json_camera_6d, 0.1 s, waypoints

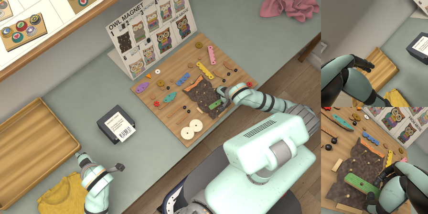R 260 -25 1484, 5 53 85, -40 -77 50, 8, tips 14 24 90, 15 52 91, 6 37 56. L -234 199 1145, -2 38 93, 67 69 -27, 81, tips 13 10 103, 18 -89 104, 3 -90 105. Base. Camera 1431, 2 -38 -93
{"right": {"position": [0.260, -0.025, 1.484], "rotation": [-0.916, 0.364, -0.167, -0.397, -0.769, 0.502], "gripper": 0.008, "thumb": [0.014, 0.024, 0.090], "index": [0.015, 0.052, 0.091], "middle": [0.006, 0.037, 0.056]}, "left": {"position": [-0.234, 0.199, 1.145], "rotation": [0.741, -0.616, 0.267, 0.671, 0.691, -0.268], "gripper": 0.081, "thumb": [0.013, 0.010, 0.103], "index": [0.018, -0.089, 0.104], "middle": [0.003, -0.090, 0.105]}, "base": [0.000, 0.000, 0.000]}

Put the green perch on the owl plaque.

{"right": {"position": [0.265, -0.012, 1.490], "rotation": [-0.830, 0.510, -0.224, -0.541, -0.643, 0.541], "gripper": 0.005, "thumb": [0.014, 0.025, 0.089], "index": [0.015, 0.049, 0.090], "middle": [0.006, 0.037, 0.057]}, "left": {"position": [-0.234, 0.199, 1.145], "rotation": [0.741, -0.616, 0.268, 0.671, 0.691, -0.267], "gripper": 0.081, "thumb": [0.013, 0.010, 0.103], "index": [0.018, -0.089, 0.104], "middle": [0.003, -0.090, 0.105]}, "base": [0.000, 0.001, -0.001]}
